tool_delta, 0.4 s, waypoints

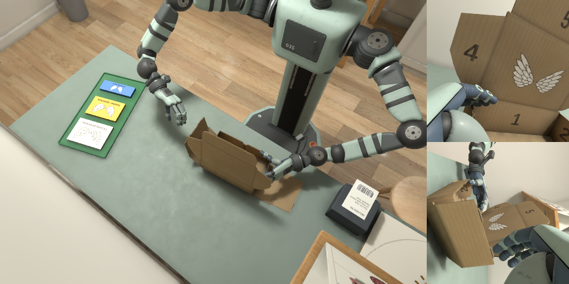R -158 903 591, 7 80 -60, 77 -42 -47, 58, tips 13 4 105, 18 75 105, 4 75 106, -11 75 102. L 125 958 435, -89 27 37, 42 13 90, 81, tips 21 10 102, 17 -89 102, 6 -96 100, -3 -101 95. Base. Camera 1878, -2 88 48, 100 3 0

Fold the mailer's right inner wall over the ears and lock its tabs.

R499499502500500500501t500499500i500500500m500500500r500500500 L489500504499499497500t492518492i501490495m498496499r494501502 B500500500
